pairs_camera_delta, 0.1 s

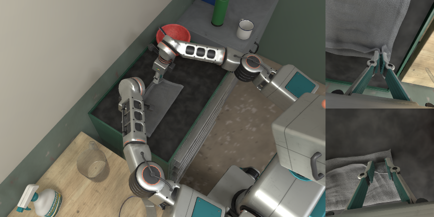R -22 -154 1314, -18 38 91, 52 -74 42, 30. L -151 34 1211, -14 40 90, -51 75 -42, 3. Camera 1126, 0 -48 -88

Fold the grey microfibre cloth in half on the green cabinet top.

R: position x=+0 y=+0 z=+0 grip=+1 | L: position x=+0 y=+0 z=+0 rotation rx=+0.0 ry=+0.1 rz=+0.0 grip=+27
